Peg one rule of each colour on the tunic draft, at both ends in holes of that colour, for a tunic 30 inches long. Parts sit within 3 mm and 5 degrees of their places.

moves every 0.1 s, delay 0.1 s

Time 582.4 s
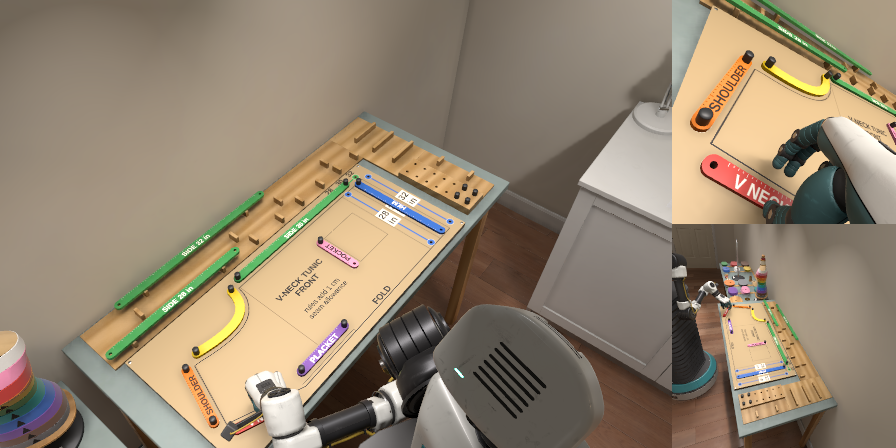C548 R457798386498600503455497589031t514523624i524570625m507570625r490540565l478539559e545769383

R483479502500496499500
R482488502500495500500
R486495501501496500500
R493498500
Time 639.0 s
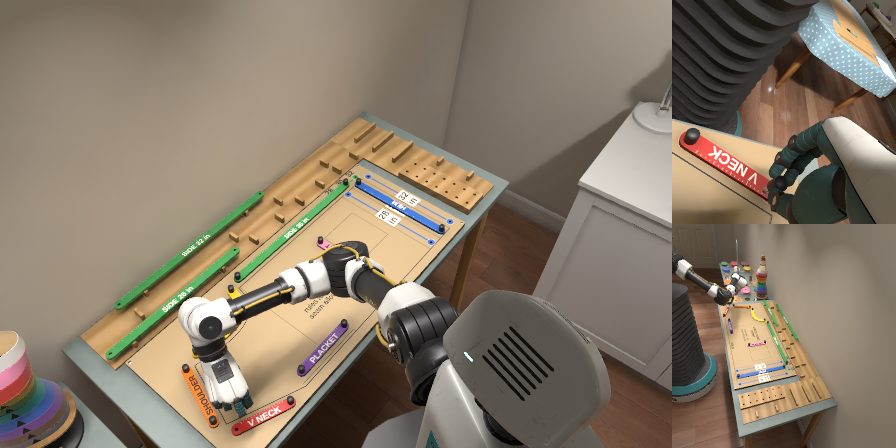C548 R445791383502600497549497413008t515536624i524558625m506559625r490543556l478542551e504734431

B505508507
hold
hold
hold
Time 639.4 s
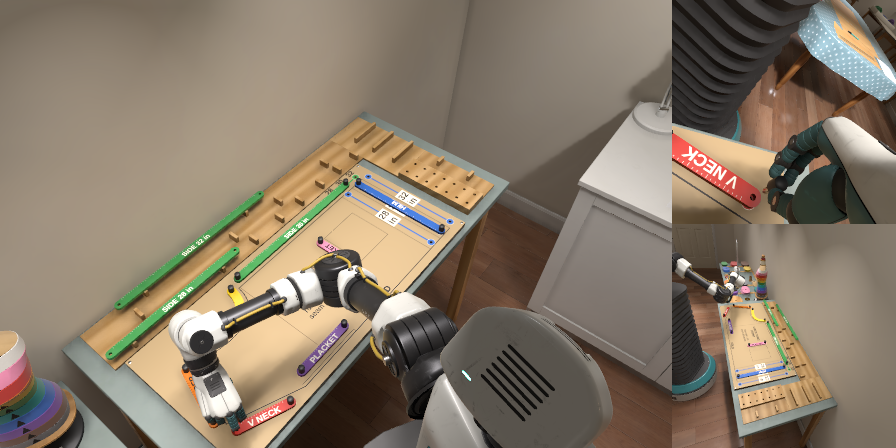C548 R443791378502600497551497414008t515536624i524558625m506559625r490543556l478542551e500734426

hold
hold
R499503497
R498507497
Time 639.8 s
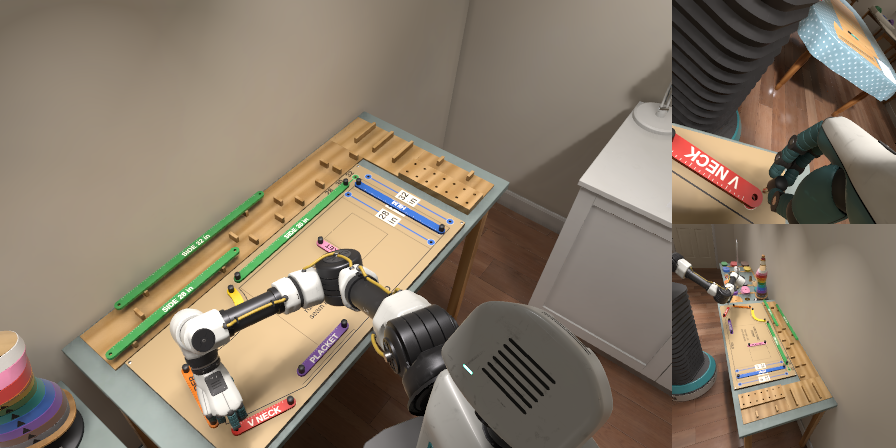C548 R443791379502600497551497414008t515536624i524558625m506559625r490543556l478542551e501735426

R497508497
R498507498
R499504498
hold
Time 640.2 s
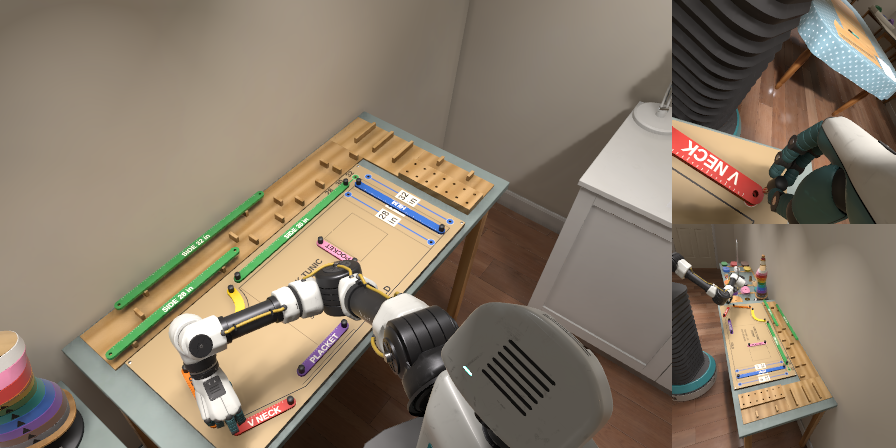C548 R442794378502600497551496414008t515536624i524558625m506559625r490543556l478542551e501739422

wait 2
R501500499
R501502499
R502504499
R502505500
